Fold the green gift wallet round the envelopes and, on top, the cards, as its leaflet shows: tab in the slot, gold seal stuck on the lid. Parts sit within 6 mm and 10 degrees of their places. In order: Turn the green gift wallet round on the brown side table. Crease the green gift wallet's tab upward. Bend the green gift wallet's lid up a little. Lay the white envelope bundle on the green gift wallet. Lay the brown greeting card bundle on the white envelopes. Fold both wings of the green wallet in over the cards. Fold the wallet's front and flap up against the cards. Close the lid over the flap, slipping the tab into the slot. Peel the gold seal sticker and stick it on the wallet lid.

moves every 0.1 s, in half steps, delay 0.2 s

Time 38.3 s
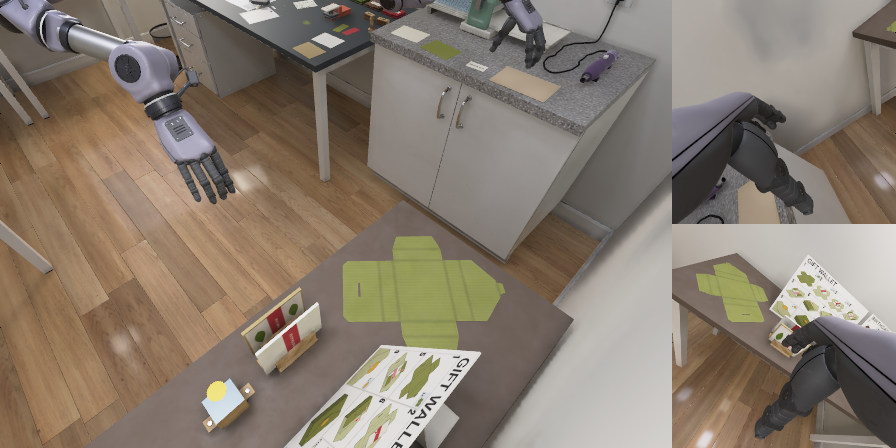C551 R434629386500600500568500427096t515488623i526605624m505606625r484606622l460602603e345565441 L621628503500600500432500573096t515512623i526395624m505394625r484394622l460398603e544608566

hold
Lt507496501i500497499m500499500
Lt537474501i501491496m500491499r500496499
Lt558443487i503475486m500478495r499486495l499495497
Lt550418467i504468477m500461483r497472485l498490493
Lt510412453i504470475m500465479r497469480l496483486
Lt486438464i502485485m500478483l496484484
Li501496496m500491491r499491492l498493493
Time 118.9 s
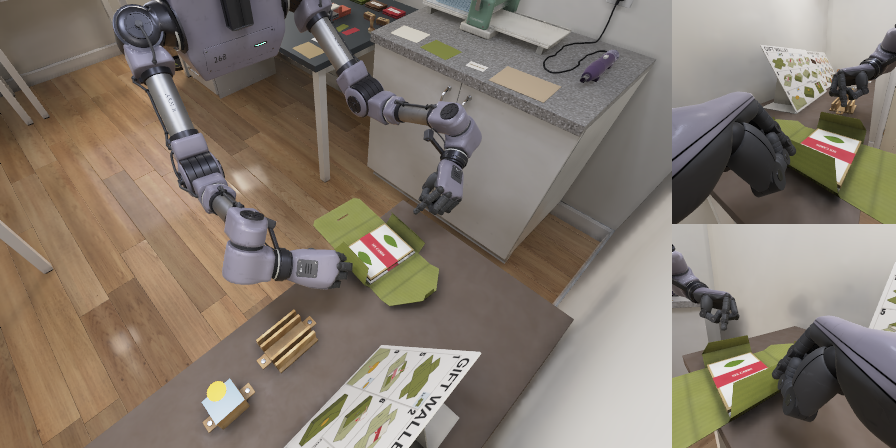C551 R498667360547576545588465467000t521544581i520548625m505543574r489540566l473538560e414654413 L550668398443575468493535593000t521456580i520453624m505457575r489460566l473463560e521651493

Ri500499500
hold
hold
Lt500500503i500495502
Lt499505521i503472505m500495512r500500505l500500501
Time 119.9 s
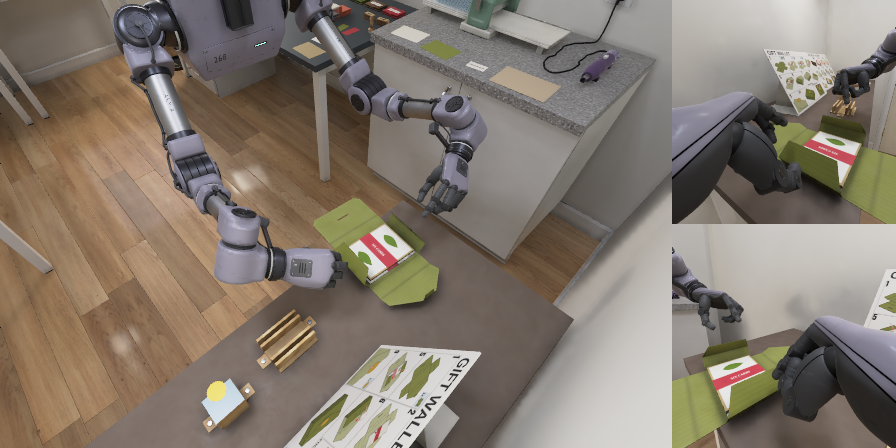C551 R498667359547576546588465467000t521544581i520547624m505543574r489540566l473538560e414654412 L551667399442575468493535594076t517492623i526390622m505412615r487436608l472455590e521651493

Lt499515489i501495495m500491495r499486493
Lr499491494l498492491
hold
Lt500503496
hold
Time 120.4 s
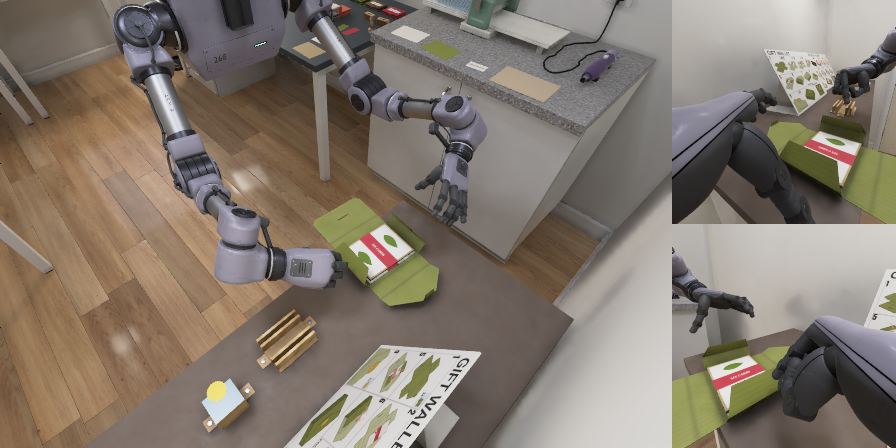C551 R498667359547576546588465467000t521544581i520547624m505543574r489540566l473538560e414654412 L551667399442575468493535594096t515536609i529368605m505367605r481370604l455376583e521651493

R500506520498494491500 L500498508502506490500i500501501m500501501r500500501l500500499
R499516559494484478500 L505494526507514475500
R499526590493476468500 L506490538512518466500
R500528596494472464500 L507490542514520464500
R500526596492472461500 L508488539514522462500
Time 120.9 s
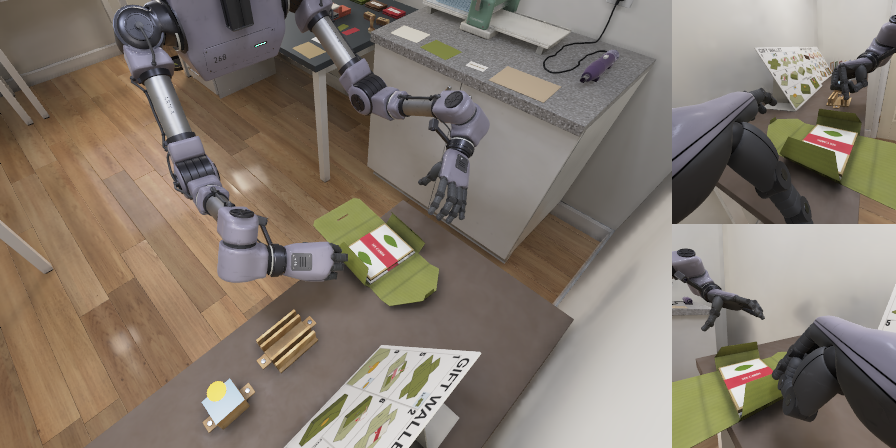C551 R498670370552571548585453477000t521544581i520547624m505543574r489540566l473538560e410660418 L552666404452584476506531595096t515538607i529369605m505368606r481368603l456378585e522651493

R500524594492472463500 L508488537514522462500
R500526596492472463500 L506490540514522462500
R500528596492472461500 L505492542514522462500
R500528594494472462500 L506492540514522464500
R502526597494472464500 L506492540512522464500
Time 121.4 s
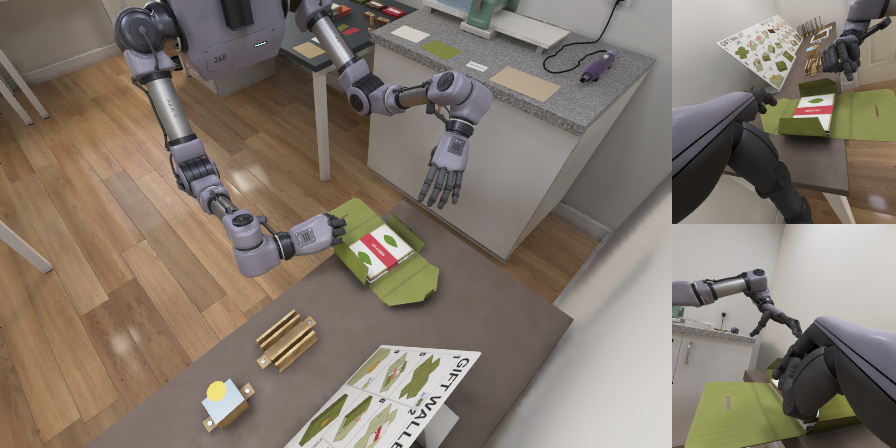C551 R498675393560558556570428500000t521544581i520547624m505543574r489540566l473538560e406668428 L554664414478597492529515594096t515538607i529369605m505368606r481368603l456378585e521651491

R502520574494478472500 L505494532510516472500
R500510537497488485500 L502496517507508485500
hold
hold
hold
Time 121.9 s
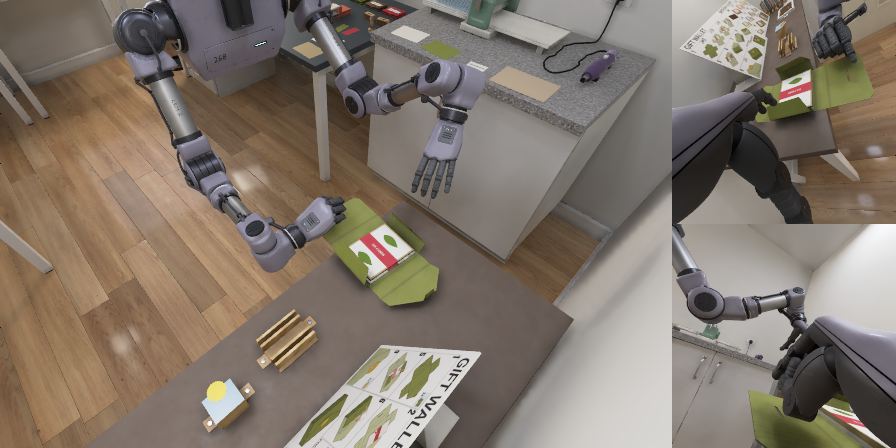C551 R498680411562546564549414514000t521544581i520547624m505543574r489540566l473538560e407671436 L557663422501600502544498590096t515538607i529369605m505368606r481368603l456378585e518652489

hold
hold
L498502500
hold
hold
hold
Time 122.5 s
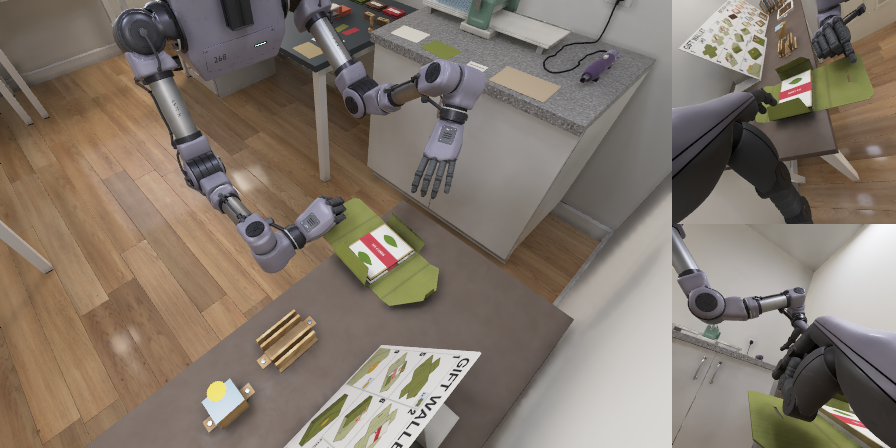C551 R499680411562546564550414514000t521544581i520547624m505543574r489540566l473538560e408671435 L556663422501600502544498590096t515538607i529369605m505368606r481368603l456378585e517652489

B500500499
B501503492
B504509478
B507515462
B509520449
B511524439
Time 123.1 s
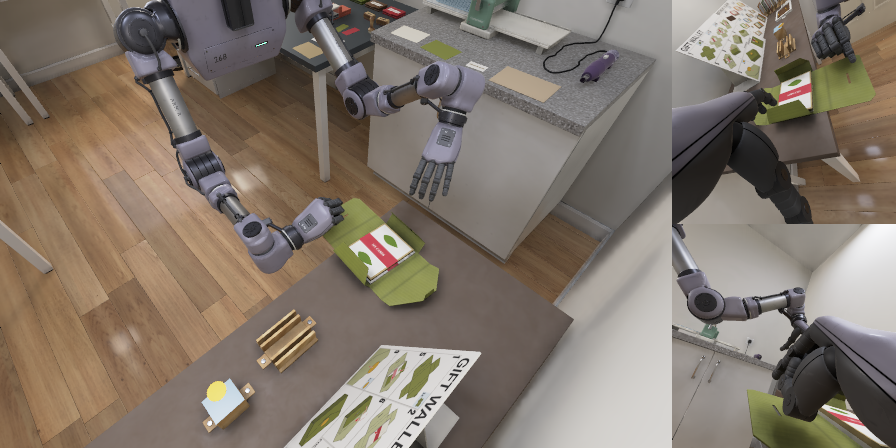C551 R496680408564546561550414512000t521544581i520547624m505543574r489540566l473538560e407671437 L555663417501600502547498588096t515538607i529369605m505368606r481368603l456378585e519652484

B513526432
B514528427
B514528426
B513527430
L500500500 B512523439
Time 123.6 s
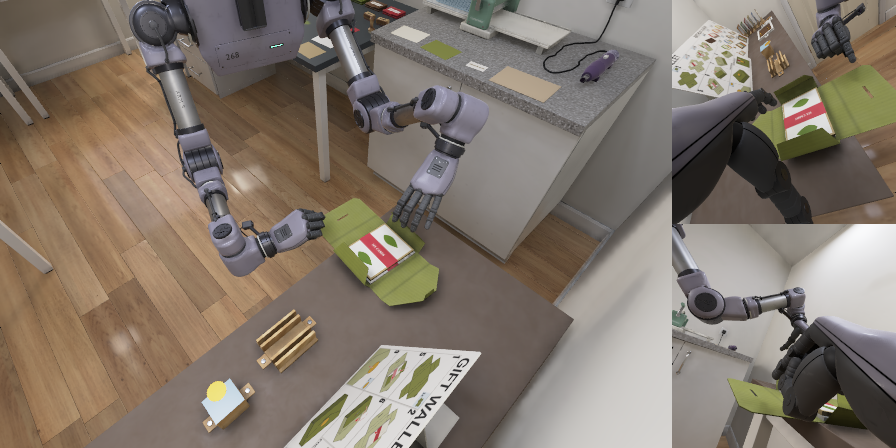C551 R485680396577546544552414500000t521544581i520547624m505543574r489540566l473538560e404671446 L543663390501600502567498574096t515538607i529369605m505368606r481368603l456378585e525652463

B510519449
B507514462
B503508478
hold
hold
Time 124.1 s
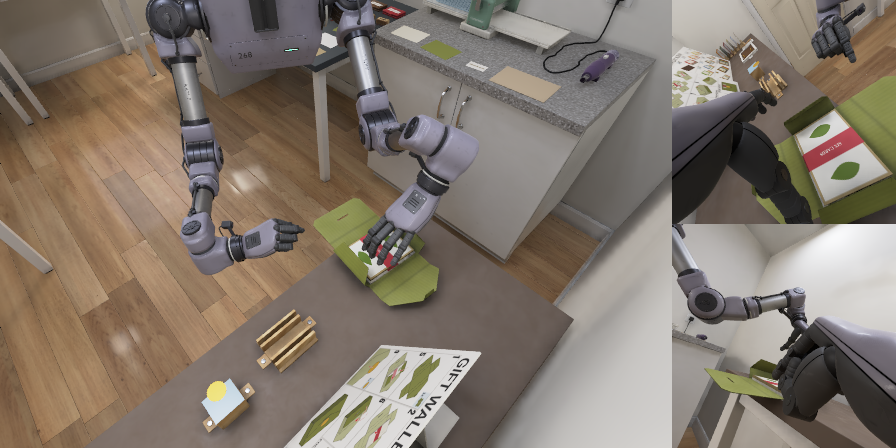C551 R473679388584546529551414490000t521544581i520547624m505543574r489540566l473538560e403671451 L530663371502600502580498560096t515538607i529369605m505368606r481368603l456378585e526651449

hold
hold
hold
hold
R507532514500502498500 L500516500
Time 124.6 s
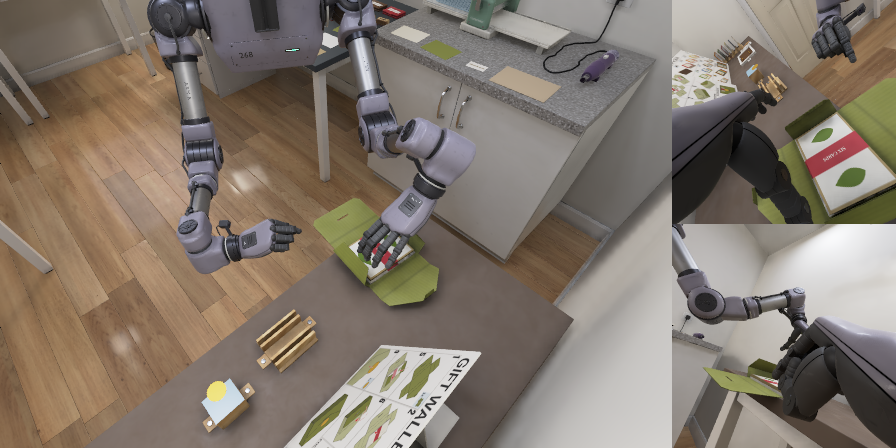C551 R473680388584546529551414490000t521544581i520547624m505543574r489540566l473538560e403671452 L529663371502600501580498560096t515538607i529369605m505368606r481368603l456378585e525652449

R513564525501502496500 L500534498
R517582534503502495500 L500544500
R516574530503502495500 L500540500
R510546519501502496500 L500524498
R503514505
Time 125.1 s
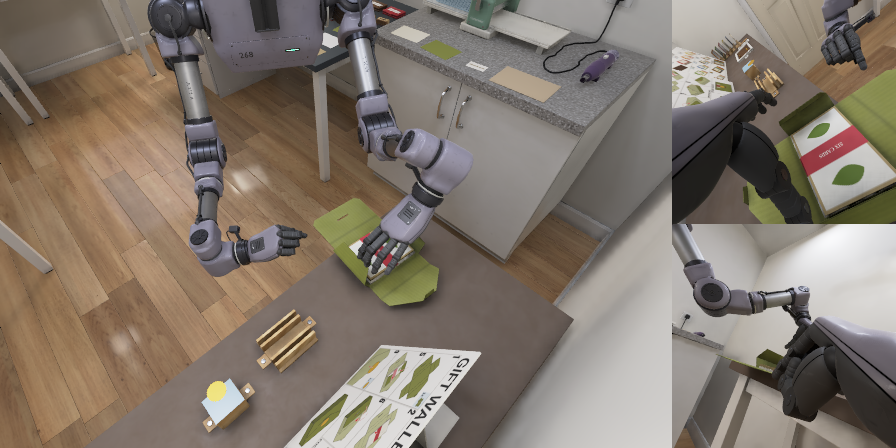C551 R476692393586543528548413488000t521544581i520547624m505543574r489540566l473538560e405672454 L529670371501600502580498560096t515538607i529369605m505368606r481368603l456378585e525653450

hold
hold
hold
hold
R500500500 L500512500500498500500
L500526500500494500500
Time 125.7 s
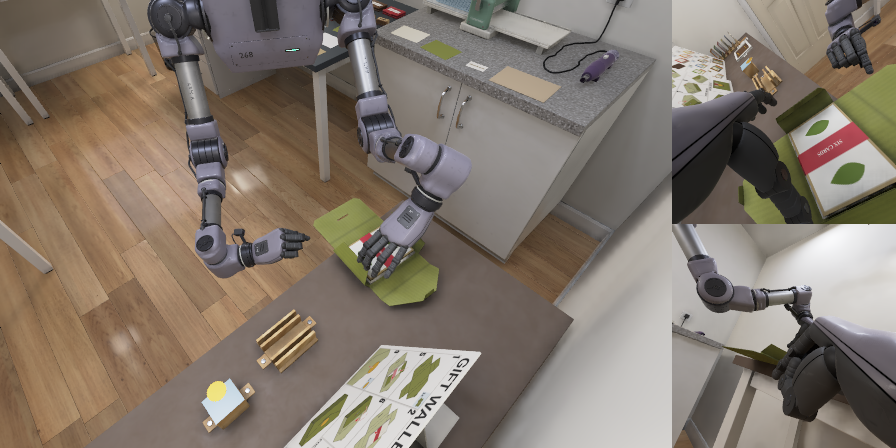C551 R476696394586542527547412488000t521544581i520547624m505543574r489540566l473538560e406673455 L529672371502600501580498560096t515538607i529369605m505368606r481368603l456378585e525654451

L500532502500494500500
L500528502500494500500
L500518500
hold
hold
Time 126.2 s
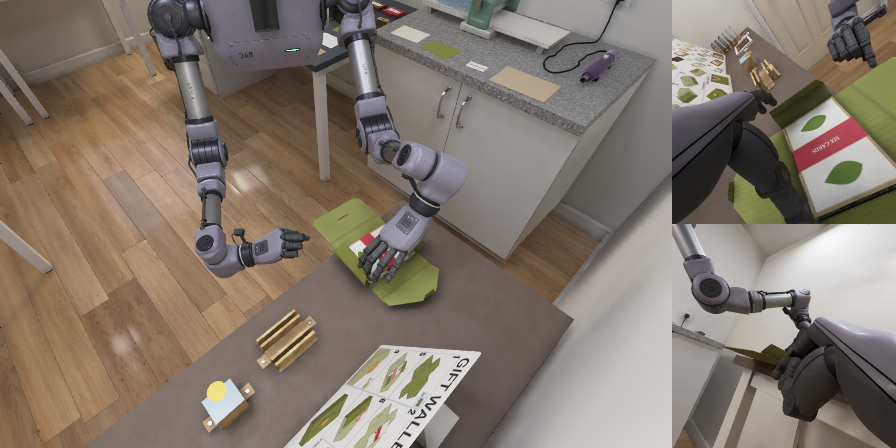C551 R476696394586542527547412488000t521544581i520547624m505543574r489540566l473538560e406673455 L529678371501600502578498563096t515538607i529369605m505368606r481368603l456378585e524657453

Li500502502m500501502r500503502l501503503
L500500500t500497502i499505505m500505505r501506505l501506507
Lt500493505i499509508m500508508r501509508l502508508
Lt500491508i499511508m500510508r501510509l502508507
Lt500488509i499511508m500511508r501511508l502509507
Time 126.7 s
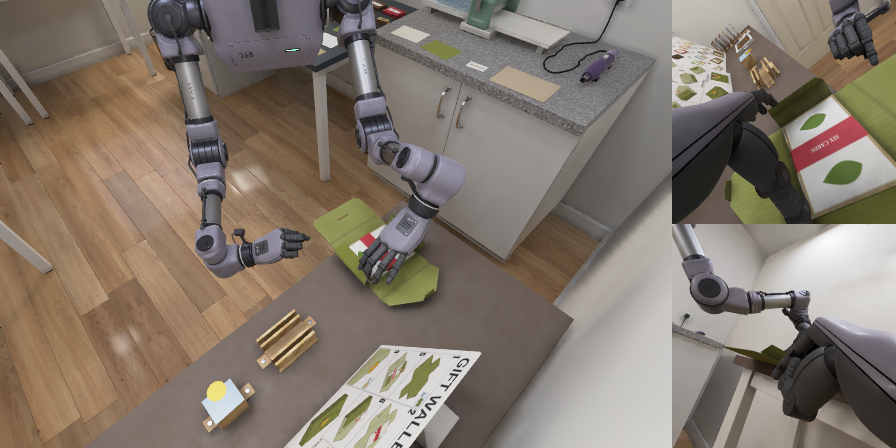C551 R476696394586542527547412488000t521544581i520547624m505543574r489540566l473538560e406673455 L529678371501600502577498564096t515537607i529371607m505369608r481370605l457382590e524657454

L500502500t500489507i499511508m500511508r501511508l502509507
Lt500489506i499511508m500511508r501511507l502509506
Li499511507m500511507r501511506l501504503
L500500500t499495502i499506503m500506503r501506503l501503502
Lt499496501i499505502m500506502r500504502
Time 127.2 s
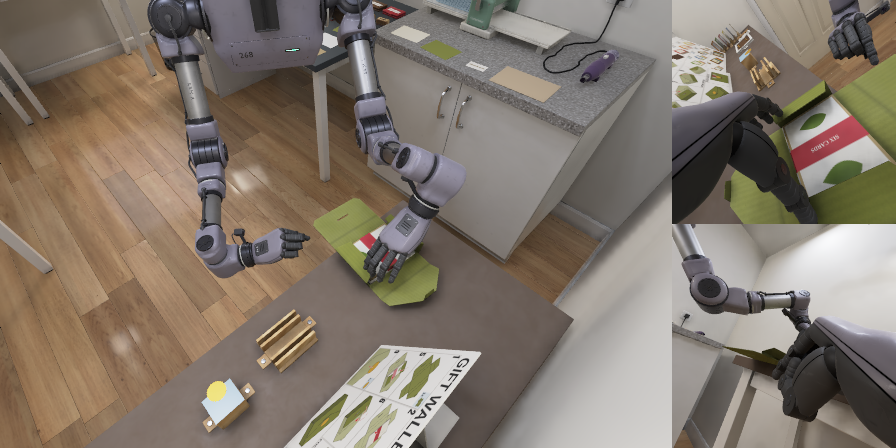C551 R476696394586542527547412488000t521544581i520547624m505543574r489540566l473538560e406673455 L529679371501600502577498563096t516522618i527386620m505385621r483387618l460395601e524657454

Lt500495503i500502501
Lt500496502
Lt500497502m500501500
Lt500496501i500502501m500502500
Lt500491502i500505501m500503500
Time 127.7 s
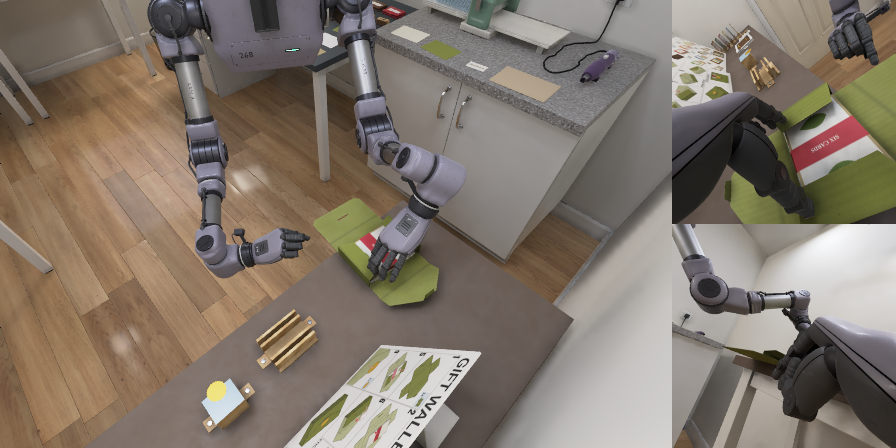C551 R476696394586542527547412488000t521544581i520547624m505543574r489540566l473538560e406673455 L529679371501600502577498564096t515514622i526396625m505394625r484394622l460398603e524657454

Lt500490503
Lt500494502i500501500
Lt500496501
L500502500t500501500i501495499
Lt500502499i501494498m500499500
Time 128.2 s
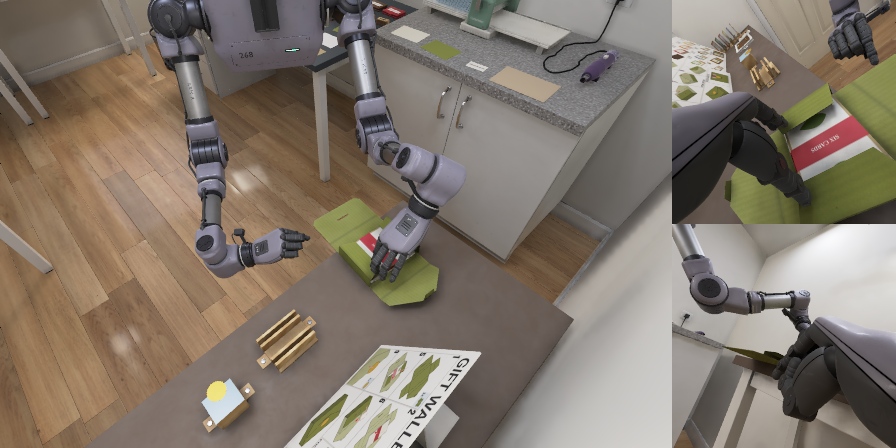C551 R476696394586542527547412488000t521544581i520547624m505543574r489540566l473538560e406673455 L529679371501600502577498564089t515504625i525404627m505397625r484394622l460398603e524657454

Lt500504499
L500502500i501495498
L500504500t500503499
Lm500499500
Lt500502499
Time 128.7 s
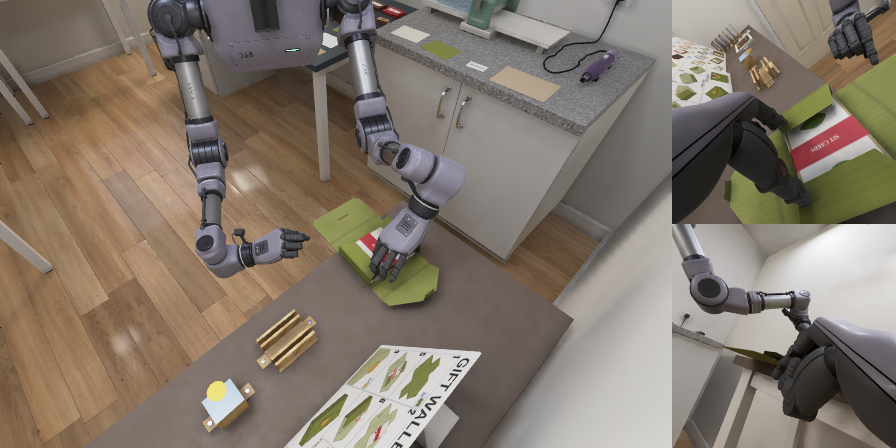C551 R476696394586542527547412488000t521544581i520547624m505543574r489540566l473538560e406673455 L529679371501600502577498563093t515507624i525402627m505396625r484394622l460398603e524657454

L502502500
hold
L500504500t500501500
Lt500498501i500501499m500505500r500505500l501504502
L500504500t500493502i500503500m500506500
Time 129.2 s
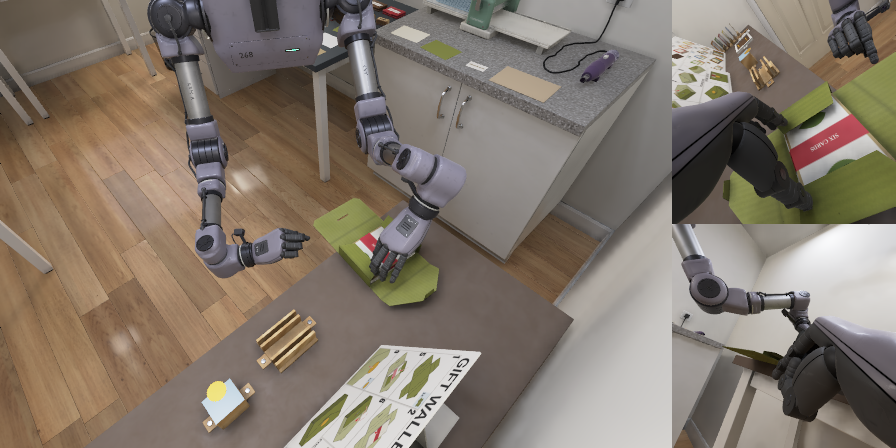C551 R476696394586542527547412488000t521544581i520547624m505543574r489540566l473538560e406673455 L530679371501600502577498563096t515509623i525401626m505395625r484394622l460398603e524657454

L500504502t500490503i500504500m500506500
L500506502t500491502i500501499m500504500
L500508500i500498499
L500508500
L500508500
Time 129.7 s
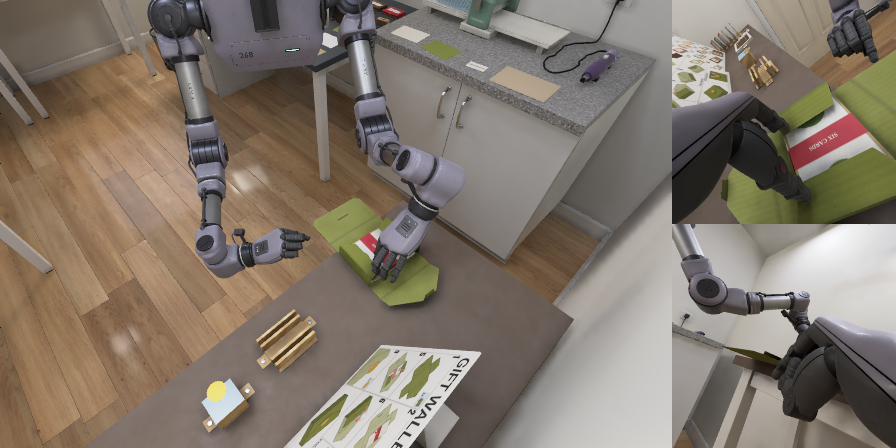C551 R476696394586542527547412488000t521544581i520547624m505543574r489540566l473538560e406673455 L529680371501600501577498564081t515502626i524410628m505402625r484399622l461402605e524658454

L500508500t500501500i501495498m500499500
L500510500t499503500i501494498
Lt499504500i501493498
L500508502500498500500i501493498
L500506502t500498500i501496498m500499501
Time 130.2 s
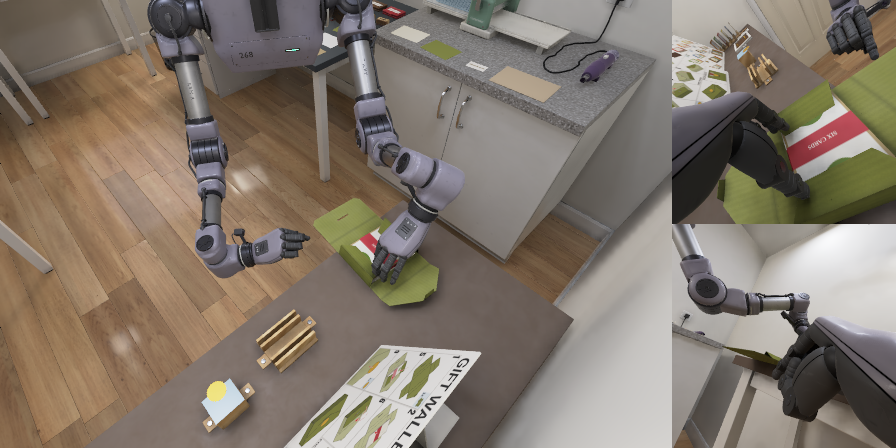C551 R476696394586542527547412488000t521544581i520547624m505543574r489540566l473538560e406673455 L529682371501600501577498563080t516501626i524410628m505403625r484399622l461402605e524658455

Lt500496501m500500501
hold
Lt500498500
R502500502 Lt500498500
R517498514
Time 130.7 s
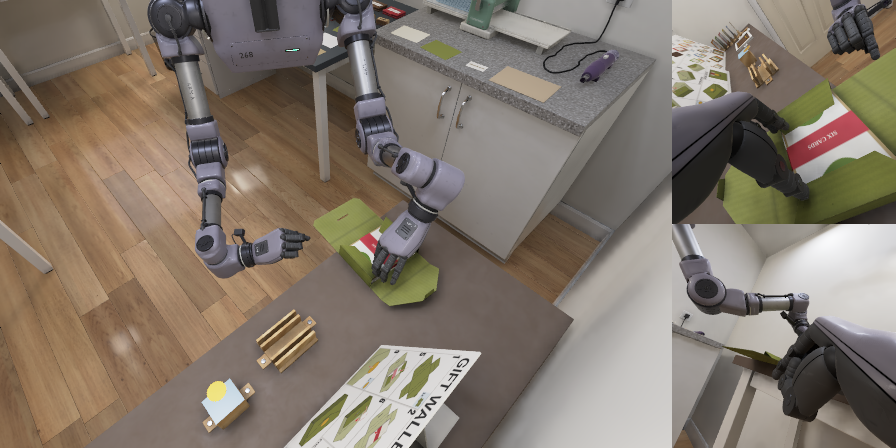C551 R477696394586542527547412488000t521544581i520547624m505543574r489540566l473538560e406673455 L529682371501600501577499564079t515500626i524409628m505403626r484399622l461402605e524658455

R536494524
R541488527 Lt500501500i501496498
R532480521 Lt500503500i501495498m500499500
R518468512 Li501495498
R507458504 Li501495498
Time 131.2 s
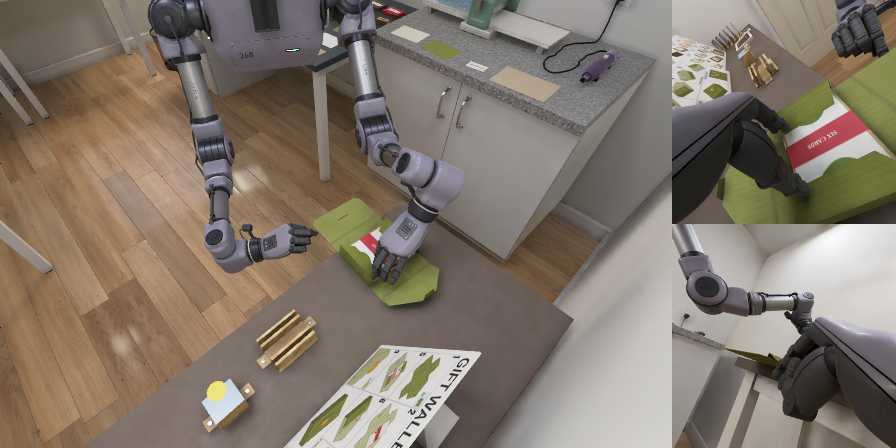C551 R483694398586542527547412488000t521544581i520547624m505543574r489540566l473538560e410674459 L530682371501600501577499564077t515498626i524409628m505403626r484399622l461402605e524658455

R505454497 Lt500498500i501497498
R506452493500498502500
R510454490499498504500
R514456485499498506500
R517458479496498507500 Li501496498
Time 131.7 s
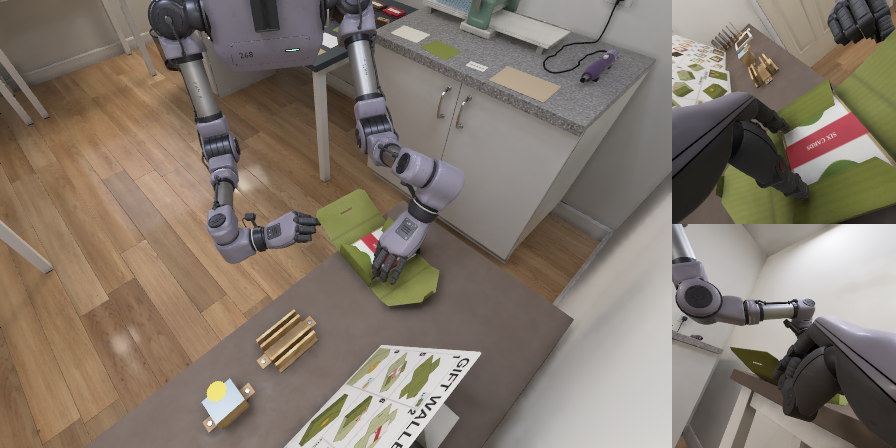C551 R486683398586543528548413488000t521544581i520546624m505543574r489540566l473538560e414675462 L529682371501600501577499564078t515498626i524409628m505402626r484399622l461402605e524658455

R518460475496496509500 Li501496498
R522464474496496511500 Lt500501500i501496498
R523468470496496511500 Li501495498
R525474469496496511500i500502501 Lt500502500
R528478465495496513500 Lt500501500i501496498
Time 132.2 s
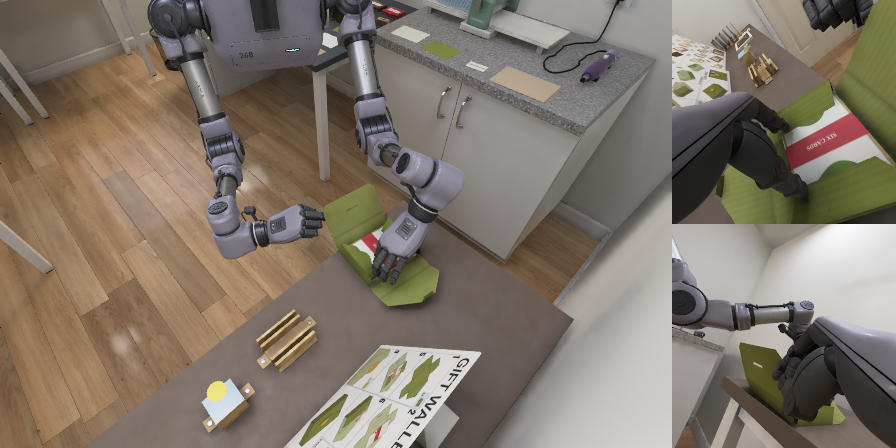C551 R490673392581551529555417492000t521544581i520546624m505543574r489540566l473538560e420670454 L529682371501600501577499564078t515499626i524410628m505402626r484399622l461402605e524658455

R528486463495496513500i500502501 Lt500499500
R530492464495494513500
R530500464495494513500
R530506464495496513500 Lm500501500
R528514467493496513500
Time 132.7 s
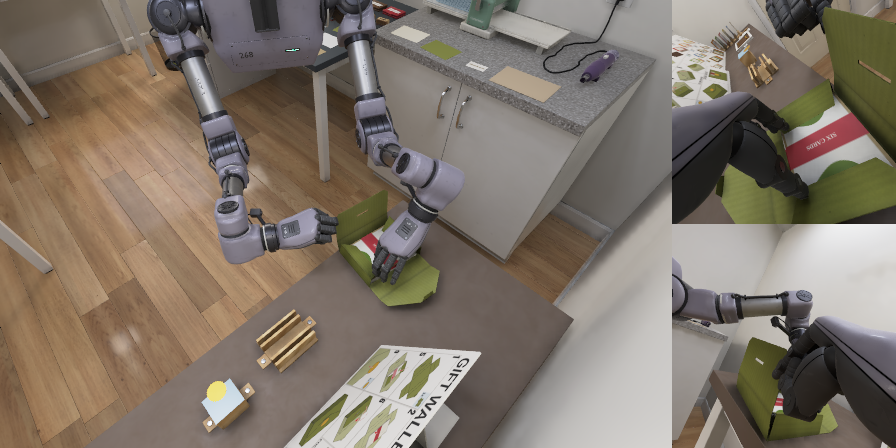C551 R497669384574560530563423498000t521544581i520547625m505543574r489540566l473538560e425662444 L529682371501600501577499564078t515499626i524409628m505402626r484399622l461402605e524658455

R529522471493496515500
R527530477490494518500 Li501496498
R522534482490494518500 L500502500t500501500i501495498m500499500
R514524491 L502488498t500502500i501495498
R505512497 L503472495t500503500i501495498
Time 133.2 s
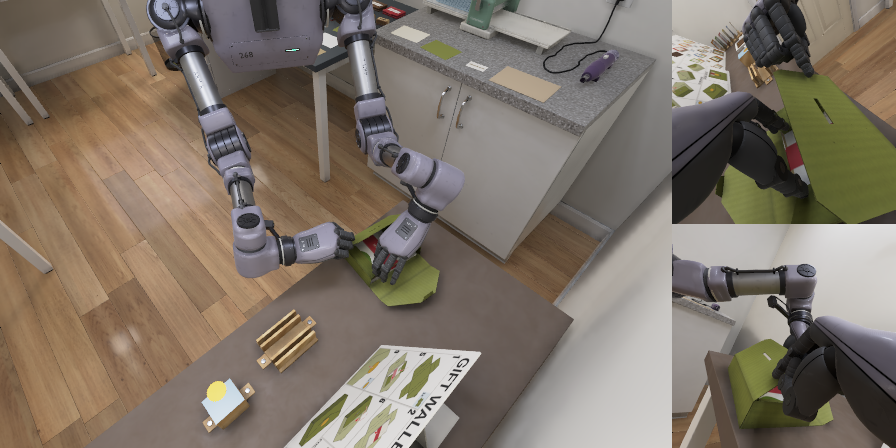C551 R505675375563572530574433507000t521544581i520548625m505543574r489540566l473538560e431646430 L529682371501600501577499564077t515498626i524409628m505403626r484399622l461402605e524658455

R502508500 L506460491t501500500i501496498
R502506498 L508454490t500498501i501497499
R504506499i500499500 L511448488m500501500
R502508498499500504500 L511442486t500508498i501488497m500497499l499496498
R502510498499498506500 L512438484i501489497l500498499
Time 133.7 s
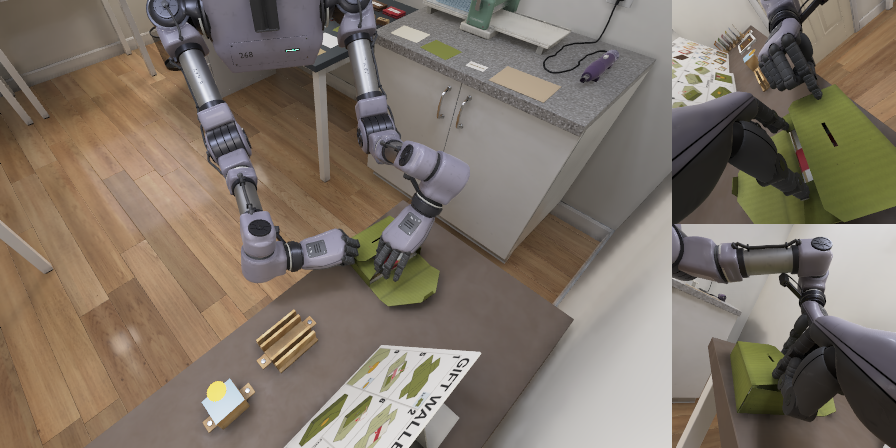C551 R506678374560574529576435508000t521544581i520548625m505543574r489540566l473538560e432644429 L531675369501600501577498564079t515500626i524409628m505402626r484399622l461402605e525655452

R502508498497498505500 L511440486t500503500i501491498m500499500l500501500
L506462491t500494501i500498499m500502500
Lt500492502i501500500
Lt500494501m500502500
R500502500 L500500500t500507498i500499499m500498500l500502501
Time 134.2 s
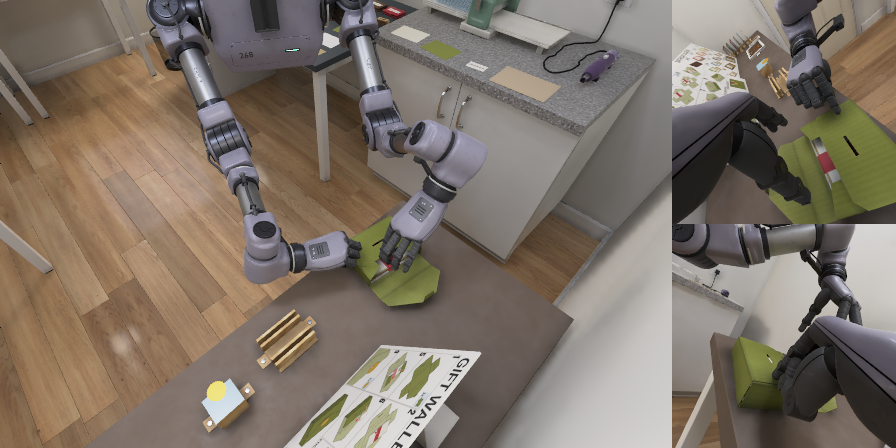C551 R507679374558577528578438510000t521544581i520546624m505543574r489540566l473538560e433642428 L533661366501600501577498564087t515503626i525401626m505401625r484399622l461402605e528647446

Lt500508498i500497499
Li500498499
Ri500501500
Lt517490502i501494498m500496500
Lt547463495i502480492m500486498r499492498l500498499
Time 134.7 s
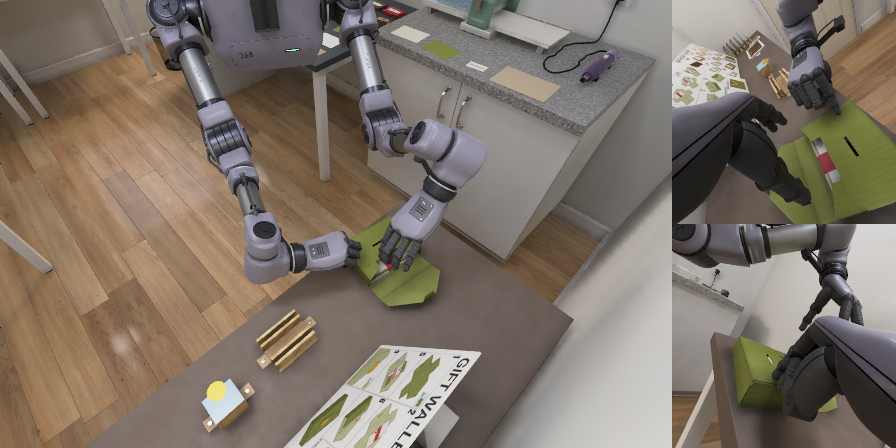C551 R506680374558577528578438510000t521544581i520547624m505543574r489540566l473538560e433642428 L533661366501600501577498564091t515506625i525400626m505400625r484399622l462404606e528647446

Ri500503501 Lt558435478i503469483m500466492r498479493l498491495
Lt537418458i504467476m500456481r497470487l496482488
Lt497423454m500467483r496466478l495479483
Lt479451470l497485487
Lt487483490m500493493r499492493
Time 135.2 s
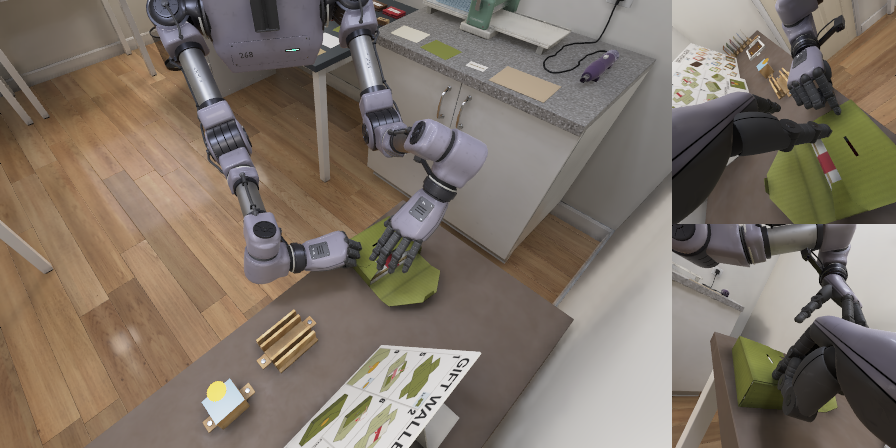C551 R506680374558577528578438510000t521544581i520547624m505543574r489540566l473538560e433642428 L533661366501600501577498564062t577446605i528371612m505366618r482379616l460395601e528647446

Lt494499502i500504503m500504503r500502502l499496496
Ri500503501 Lt497514510i496533521m500544520r502524516l501506505
Lt487526513i493567525m500591505r507574513l508538517
Lt475539508i492577513m500595467r508595477l516574501
Lt467542497i495552501m500559454r505572451l514572468
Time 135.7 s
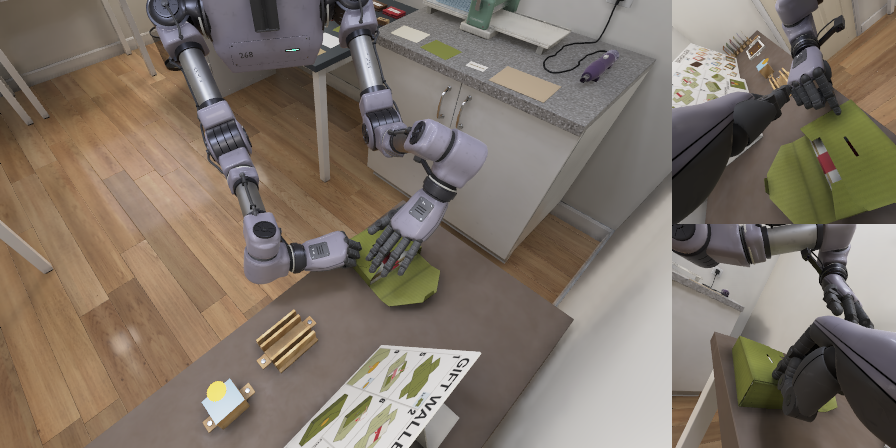C551 R506680374558577528578438510000t521544581i520547625m505543574r489540566l473538560e433642428 L533661366501600501577498564011t559406583i527384619m505377622r482373611l457384591e528647446

Lt474531492r502528454l508543460
Ri500501500 Lt485518494m500503490
Lt491506494i500501500m500501494r500500493l500501493
L502502498502496502500t496502497m500500495l500500495
Ri500504501 L517508489509476508500t498501498r500500499
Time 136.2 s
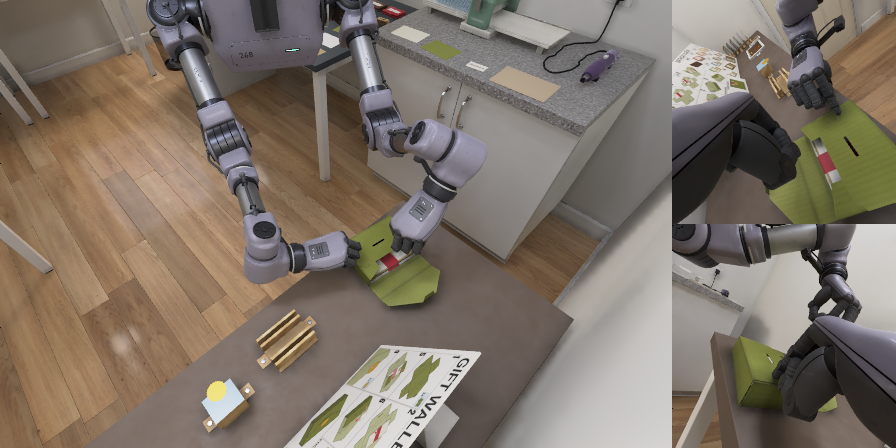C551 R506680374558577528578438510000t521544581i520547624m505543574r489540566l473538560e433642428 L533661366501600501577498564000t524455583i521449626m505457579r489460568l473463565e528647446

Ri500503501 L533512481515452516500l500500497
L542514478518440520500
Ri500504501 L542516478520440521500
L542518478520440521500
L542518478520438519500
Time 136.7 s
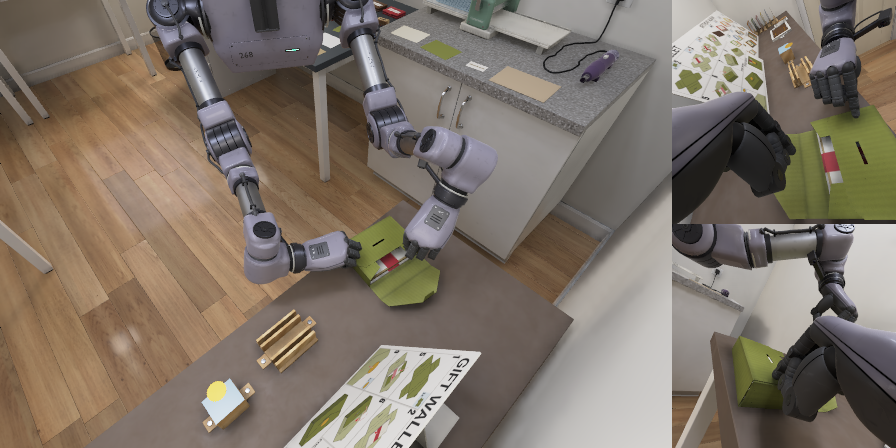C551 R506680374558577528578438510000t521544581i520547624m505543574r489540566l473538560e433642428 L538663363490599510556498583000t521456580i520452625m505456575r489460566l473463560e531645446

L543518479520438519500
Ri500505502 L541518480520438521500
L543518481519438518500
L541518480519438518500
Ri500502500 L539518482519440518500
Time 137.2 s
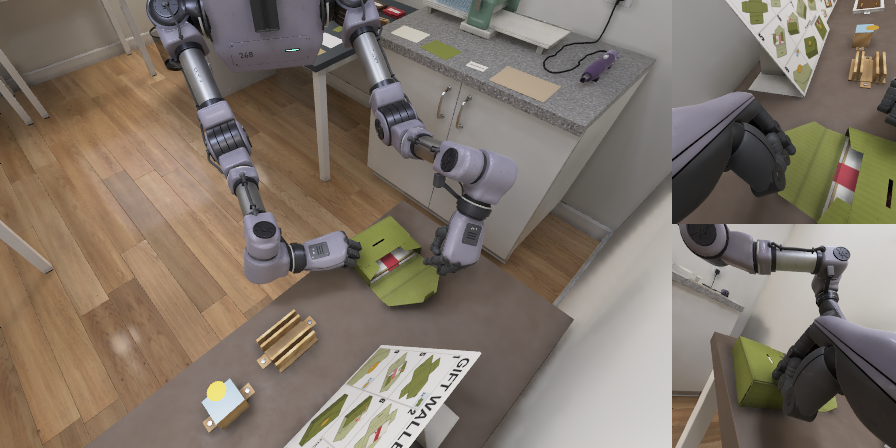C551 R506680374558577528578438510000t521544581i520548625m505543574r489540566l473538560e433642428 L549668357461591515499483599000t521456580i520452625m505456575r489460566l473463560e537641444

L539518482520442519500
Ri500501500 L536520483519446518500
L532524484515450516500
L523534489514458511500
L515546489512466511500
